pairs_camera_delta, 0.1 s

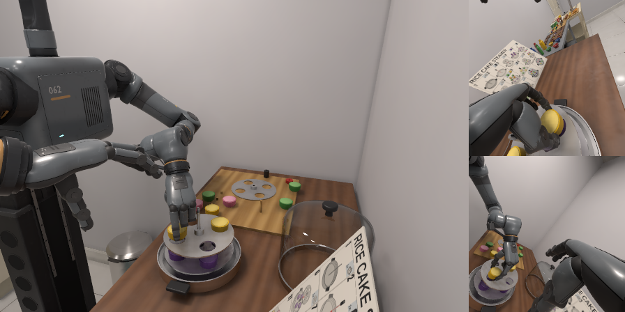R -186 58 440, 34 68 65, 61 -68 41, 96, tips 17 -13 122, 29 106 123, 6 107 125, -18 107 121. L -140 181 699, -1 94 35, -36 -33 87, 28, tips 17 -14 123, 26 -72 125, 6 -45 64, -14 -42 56. Base. Camera 544, 1 -94 -35

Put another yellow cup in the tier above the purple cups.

R: position x=+0 y=+0 z=+0 | L: position x=-1 y=+8 z=+3 grip=-15 thumb thumb_x=+2 thumb_y=-12 thumb_z=-1 index index_x=-1 index_y=+12 index_z=-2 middle middle_x=+0 middle_y=+0 middle_z=+0 ring ring_x=+0 ring_y=+0 ring_z=+0 | base forward=+0 left=+0 turn_left=+0.0
